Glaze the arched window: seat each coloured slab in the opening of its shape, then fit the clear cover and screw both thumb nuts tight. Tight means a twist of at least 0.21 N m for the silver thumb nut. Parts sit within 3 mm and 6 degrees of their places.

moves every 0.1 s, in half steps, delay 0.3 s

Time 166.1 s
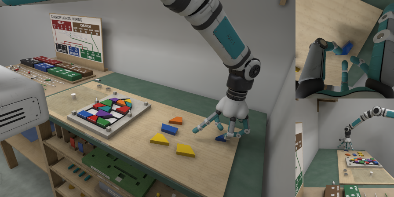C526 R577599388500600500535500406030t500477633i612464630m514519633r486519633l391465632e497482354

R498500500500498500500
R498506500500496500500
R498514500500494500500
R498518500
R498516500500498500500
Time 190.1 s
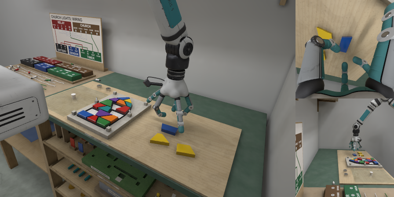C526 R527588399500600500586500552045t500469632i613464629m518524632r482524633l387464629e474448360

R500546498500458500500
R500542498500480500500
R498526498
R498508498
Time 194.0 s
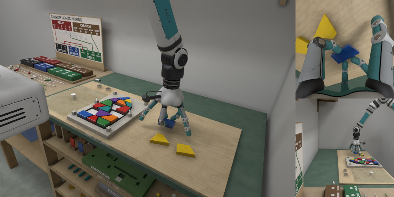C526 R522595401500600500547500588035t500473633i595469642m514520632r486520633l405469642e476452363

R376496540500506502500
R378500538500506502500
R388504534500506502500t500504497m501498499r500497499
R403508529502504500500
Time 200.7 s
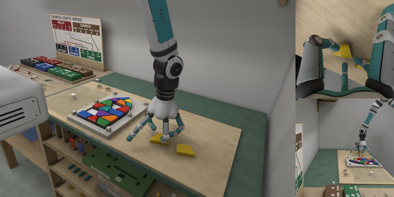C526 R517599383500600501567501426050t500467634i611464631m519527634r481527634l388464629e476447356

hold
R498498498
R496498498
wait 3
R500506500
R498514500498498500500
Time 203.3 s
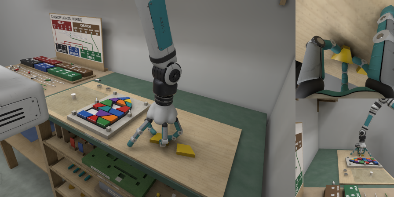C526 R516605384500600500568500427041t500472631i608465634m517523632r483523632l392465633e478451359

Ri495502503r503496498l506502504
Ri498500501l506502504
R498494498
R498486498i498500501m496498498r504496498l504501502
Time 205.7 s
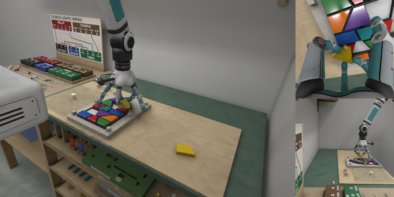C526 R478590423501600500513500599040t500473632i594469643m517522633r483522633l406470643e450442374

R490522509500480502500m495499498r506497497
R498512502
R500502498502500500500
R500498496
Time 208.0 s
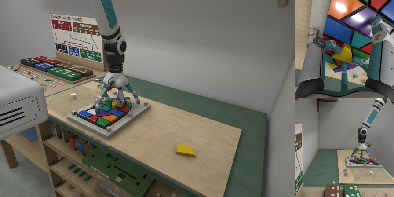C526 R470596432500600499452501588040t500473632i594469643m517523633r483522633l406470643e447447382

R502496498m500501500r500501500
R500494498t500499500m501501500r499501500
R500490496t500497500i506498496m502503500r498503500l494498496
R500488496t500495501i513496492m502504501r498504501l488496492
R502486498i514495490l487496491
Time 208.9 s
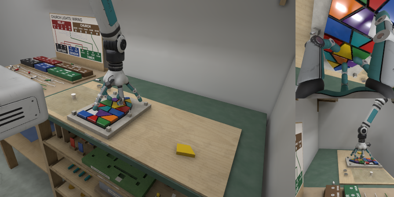C526 R471593432500600499452501588048t500468633i604466636m519526634r481526633l397466637e447446381

hold
Ri503499497l497499497
hold
hold
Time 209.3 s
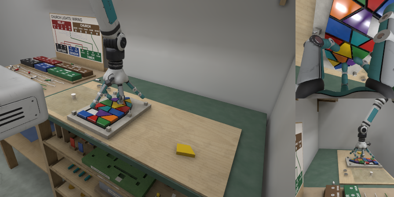C526 R470592432500600499452501588050t500467633i611464631m519527634r480527634l389464631e446445380

R500494498i502499498
R504488496500502500500
R517482481500508500500
R538480462502518500500
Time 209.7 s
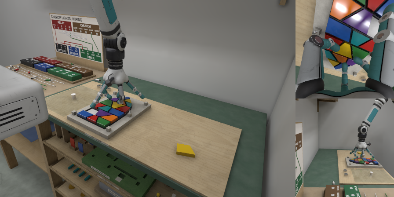C526 R471592432500600499452501588050t500467633i612464630m519527634r480527634l388464630e446445380

R563486437502530500500
R584492420500540500500
R593498409500546500500
R595498409500548500500
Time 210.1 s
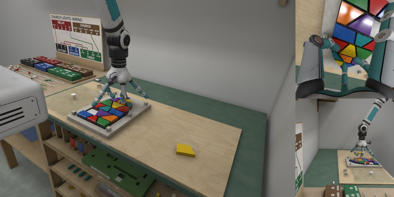C526 R476589426500600500461500592050t500467633i613463629m519527634r481527634l388464630e448443376

R595498409500548500500
R595498409500546498500
R595498409498546498500
R595498409498546498500
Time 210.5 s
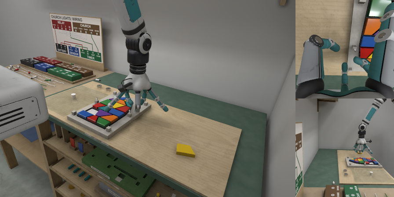C526 R496588408499600500494500600050t500467633i613463629m519527634r481527634l388464630e458440367

R595500409500546498500
R593504409500546500500
R590516413498544500500
R580532422498540498500
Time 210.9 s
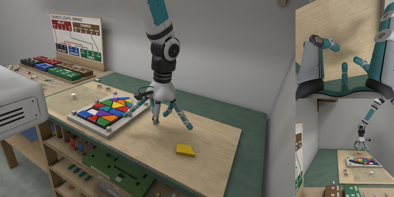C526 R517588389500600500528500596050t500467633i613463629m519527634r481527634l388464630e469441357

R553546447500526498500
R527548473500514498500
R507532490
R500514498
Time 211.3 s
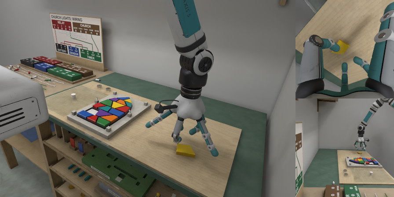C526 R536593371499600501557500582050t500467633i613463629m519527634r480527634l388464630e480447348

hold
hold
hold
hold
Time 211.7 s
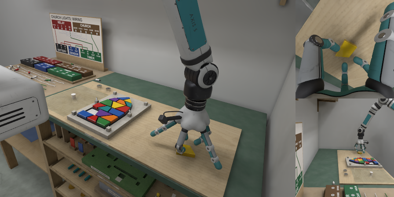C526 R538600369500600500560500580050t500467633i613463629m519527634r480527634l388464630e485452347

hold
R496498502
hold
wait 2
R496504498
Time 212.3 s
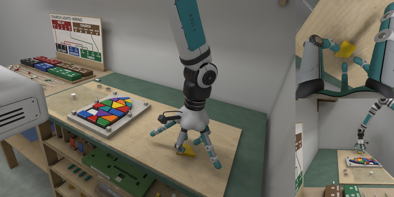C526 R537600370500600500559500580050t500467633i613463629m519527634r480527634l388464630e485452347

R496512500
R496518500
R498518500498500500500
R498514498
R498508498
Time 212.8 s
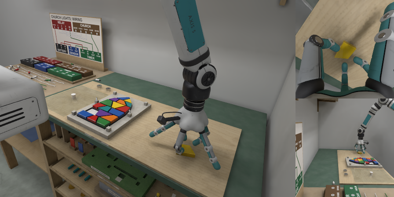C526 R537601370500600500559500580050t500467633i613463629m519527634r480527634l388464630e485453348

hold
hold
hold
Rt500503499m498497499r502497499l499500499
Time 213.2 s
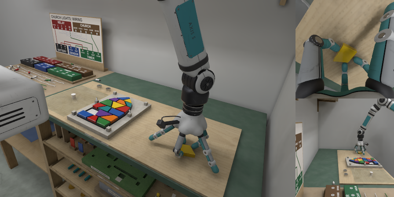C526 R537604370500600499559501580050t500467633i613463629m519527634r480527634l388464630e487456349

Rt500507499m496494499r504494499
Rt500510500m494492499r506492499
Rt500499500m499498499r500501499
Rt500500498i498501502m499498498r500500498l500499500
Rt500501497i494502505m498497497l503501503
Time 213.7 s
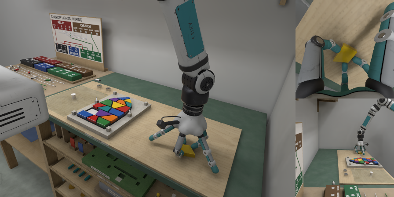C526 R537604370500600499559501580041t500472633i613463629m517523633r483523633l389464631e487456349

Rt500504498i493502506m498496499r502497499l505502504
Rt500505498i494502505m498496499l506502505
Ri494502505l505502504
Ri494502505l506502504
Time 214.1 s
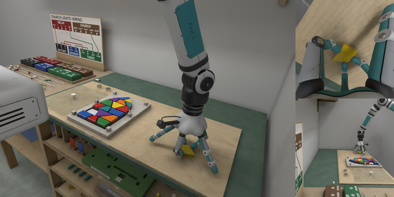C526 R537604370500600499559501580040t500471632i609465633m516522632r483523632l391464633e487456349

Ri494502504
Ri497501502l505501503
Rl505501503
R498496500i498501501l505502503
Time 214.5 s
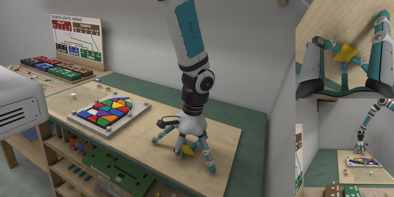C526 R537604370500600499559501580040t500471633i603467638m516522633r484522632l398467638e487456349

R498488500
R488464505i497501502r501497498l503501502
R469434514500502500500i497501502
R442428531500506500500
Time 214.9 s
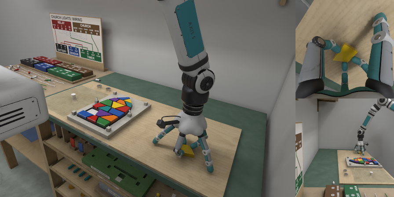C526 R537604370500600499559501580040t500471633i599468640m516522633r484522632l404469642e487455349

R412446549500510500500
R393472558500512500500
R387488562500514500500
R387498562502514502500
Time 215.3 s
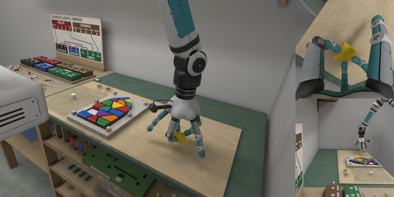C526 R528592375500600499562500579040t500472633i596469642m516522634r483522632l406469643e479446349

R387500562502512502500
R387498560500512502500
R387498560500512500500
R387500560502512500500
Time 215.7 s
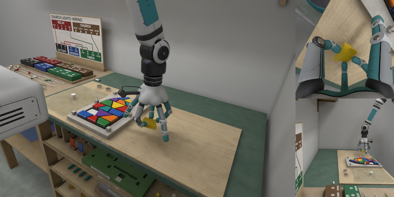C526 R504590388500600500569500572039t500472633i595469643m516522634r483521632l406469643e466439356

R387500562502514502500
R387498562502514502500
R387498562502512502500
R393502560502512502500
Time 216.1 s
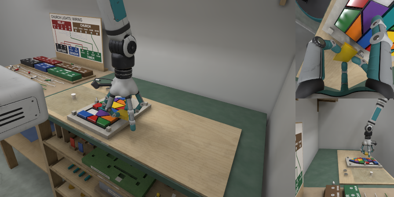C526 R483590400501600499575500566039t500472633i595469643m516522634r483521632l406469643e454436364

R401508555500512502500
R422516542500510502500
R455524524
R483522511502502502500t500504498m498495497r502499499
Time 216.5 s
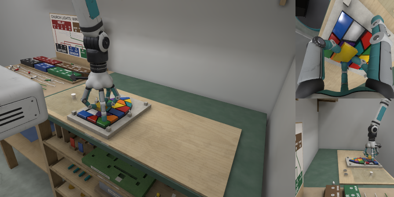C526 R458590413501600500581500559039t500472633i595469643m516522634r483521632l406469643e440436372

R496512500
hold
hold
Rt500503499i501500499m499496498l499500499
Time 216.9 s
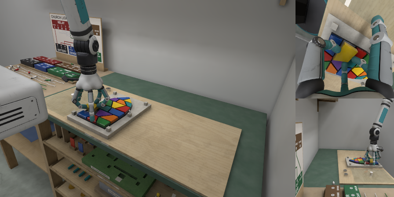C526 R447595419500600499584500555039t500472633i595469643m516522634r484522632l406469643e435439378

Ri502499498l497499498
Rl496499497
Rt500503498i503499498m498496498r500499500l496499498
hold
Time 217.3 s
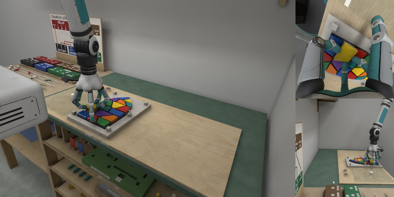C526 R447595419500600500584500555039t500472633i595469643m516522634r484522632l406469643e435440378

hold
hold
R502498496i501500499l499500499
hold
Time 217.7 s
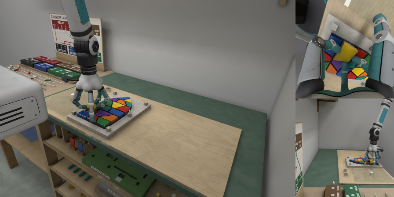C526 R447595419500600500584500555039t500471633i598468640m517522634r484521632l401468640e435440378

hold
hold
R504502498500494500500
R506504498500490500500
R504508498500492500500
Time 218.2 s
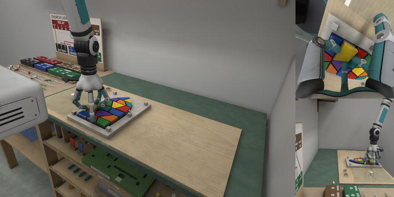C526 R447595419500600500584500555039t500471633i599468640m517522634r484521632l401468640e435440378

R502508498502494500500
R502508500
R502506498
hold
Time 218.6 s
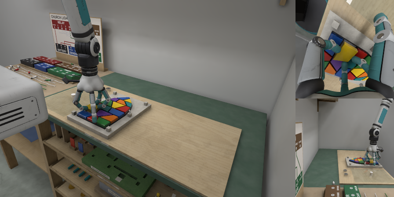C526 R448596419500600499581500559039t500471633i599468639m517522634r484521632l400468639e436441379

R500500496
R500500498
hold
hold
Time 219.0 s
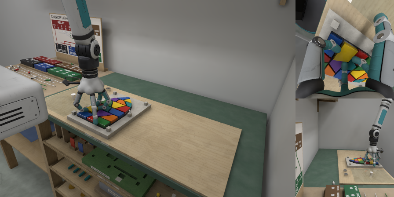C526 R448598419500600500580500560039t500471633i599468639m517522634r484521632l400468639e436442380

hold
Rt500502499m499498499r501500500
R500496496t500499500m500499500r501500500
Rm500501500r500501500
R502494498t500499500m501501500r499501500
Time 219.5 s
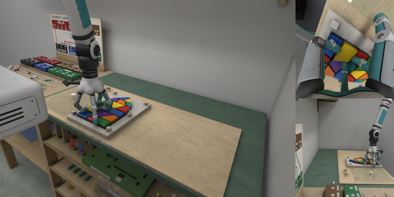C526 R448598419500600500580500560039t500471633i599468639m517522634r484521632l400468639e436442380

R502492498t500498500i504499498m502503500r498503500l496499498
R500488498t500497500i508497495m503504500r497504501l492497494
R500484498i509497493l491497493
R500480498i508497493m501502500l493497494
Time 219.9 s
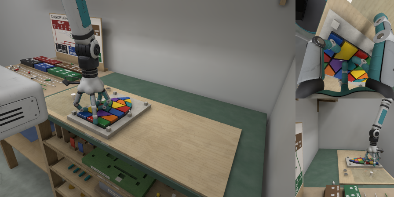C526 R448597419500600500580500560041t500470633i599468639m517523634r484522632l400468639e436441380

R500478496i506498495l494498495
R500478496m500500499
R502484498i502499498r500501500l498499498
R502490498
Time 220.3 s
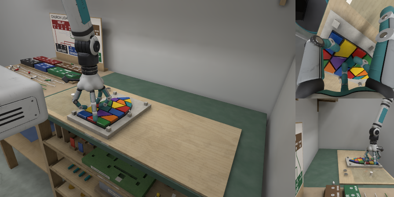C526 R448594419500600500580500560048t500468633i609465632m519526634r481525633l390464632e436439378

hold
Ri503499497
hold
hold
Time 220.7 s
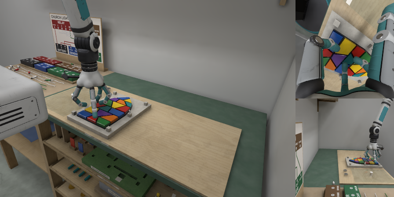C526 R448591419500600500580500560049t500468633i610464631m519526633r481526633l387463629e435437376

Rt500498502m501502502r498502502
Rt500486510m508512510r491512510
Rt500467515m520529516r479528516
Rt500451511m529540511r471539511
Rt500459503m525534503r475534503
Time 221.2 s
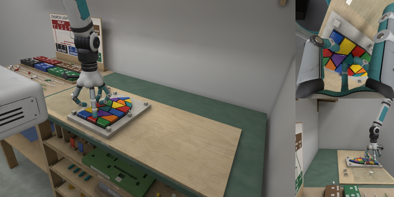C526 R448591419500600500580500560052t500466635i612464630m520527634r480528634l387463629e435437376

hold
Rt500491498m506508498
Rt500496499
hold
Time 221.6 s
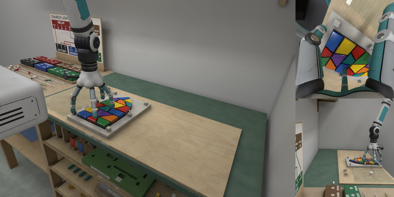C526 R448591419500600500580500560153t500416648i612463630m550568648r450568648l387463629e435437376

Rt500503500i501500499m499499500r501500500
R500496498t500512500m497496500r503497500
R500492498t500513500m495494500r505494500
R496486502500504500500t500510500m495493500r505492500
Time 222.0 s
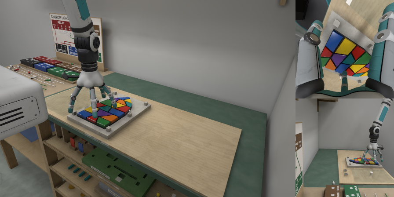C526 R448591419500600500580500560158t500410647i612463630m553573647r447572647l387463629e435437376

R490482507500508500500t500507499m494492499r506492499
R481486517500514500500m494492499r506492499
R473494527500520500500t500504500m494491500r506492500
R470498534500522500500t500505500m494492500r506492500
